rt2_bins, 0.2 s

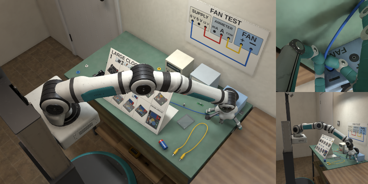R 688 -445 832, 35 7 -93, 91 19 36, 0, tips 0 -6 130, 92 -30 144, 10 6 130, -6 1 129, -90 -29 145. Base. Camera -137 -750 2051, 40 48 -78, 71 -70 -6

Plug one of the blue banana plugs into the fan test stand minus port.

0 132 128 130 127 127 128 255 128 128 128 126 129 129 128 128 128 128 128 128 128 128 128 128 128 128
